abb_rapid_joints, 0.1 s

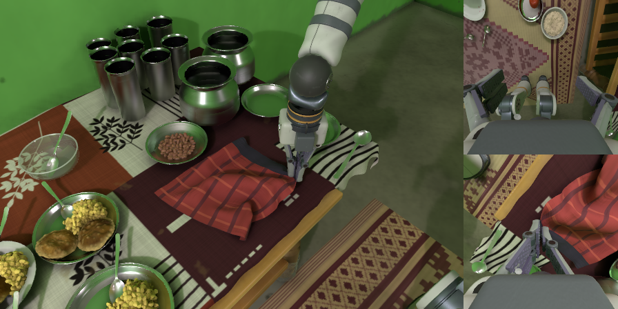R joints 111 112 52 125 -120 -47 -30, 160 -450 54, 0 0 -100, 79 -62 0, 2. L joints 126 -3 66 99 88 66 -79, 337 -65 130, 0 0 -100, 0 -100 0, 120. Torso joints 249. Camera 553 -131 612, -40 -56 -72, -80 60 -2
T_ROB_R: MoveAbsJ [111.3,112.4,52.0,124.6,-119.7,-47.2,-29.8], vmax, fine, tool0;
T_ROB_R: g_MoveTo 1.7;
T_ROB_L: MoveAbsJ [126.1,-2.7,66.1,98.7,88.3,66.0,-78.6], vmax, fine, tool0;
T_ROB_L: g_MoveTo 120.0;
Set_torso [249.3];

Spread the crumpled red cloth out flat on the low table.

T_ROB_R: MoveAbsJ [113.7,108.3,44.9,129.0,-129.1,-47.6,-17.2], vmax, fine, tool0;
T_ROB_R: g_MoveTo 0.4;
